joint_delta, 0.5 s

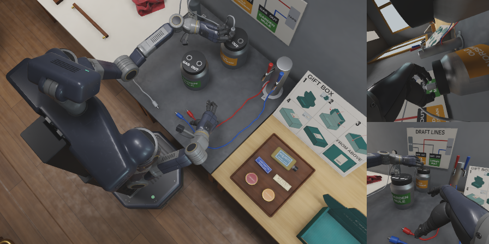R joints 5 -15 30 128 60 -80 -15, 371 -194 192, 21 58 -79, 97 -1 26, 96, tips 15 -12 123, 23 106 124, 6 106 125, -10 40 67, -21 39 60. L joints -8 45 3 50 76 -52 -149, 725 -19 226, 90 -32 -29, 27 94 -20, 31, tips 15 -24 124, 24 -70 125, 6 -70 126, -10 -40 66, -21 -39 59. Torso joints 640. Base. Camera 89 -535 1556, 14 26 -96, 71 -70 -8

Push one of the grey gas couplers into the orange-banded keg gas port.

R500500500500500500500500t500500500i500500500m500500500r501500500l500500500 L514459465625413483599501t499499500i500500500m500500500r500500500l501500500 B500500500
